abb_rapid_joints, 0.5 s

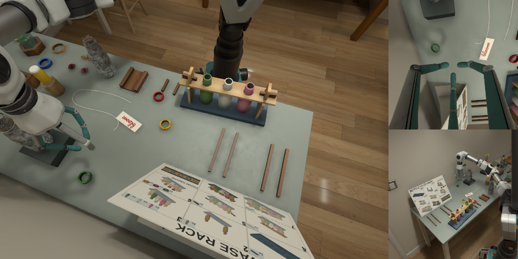R joints 119 61 -89 54 -91 106 54, 638 -536 158, 3 3 -100, -47 88 1, 26, tips 0 -20 200, 16 9 199, -16 10 199. Torso joints 195. Base. Camera 846 -240 656, -41 1 -91, 7 100 -2
MoveAbsJ [119.0,61.5,-88.6,53.8,-91.4,106.1,54.5], vmax, fine, tool0;
g_MoveTo 25.5;
Set_thumb [0.0,-19.5,199.6];
Set_index [16.5,9.3,199.0];
Set_middle [-16.4,9.7,199.3];
Set_torso [195.0];
Set_base [0.0,0.0,0.0];

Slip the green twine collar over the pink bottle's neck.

MoveAbsJ [115.1,60.5,-85.1,49.3,-96.5,106.4,68.4], vmax, fine, tool0;
g_MoveTo 25.2;
Set_thumb [0.0,-19.3,199.6];
Set_index [16.6,9.2,199.0];
Set_middle [-16.4,9.8,199.2];
Set_torso [197.4];
Set_base [0.0,-0.1,0.0];
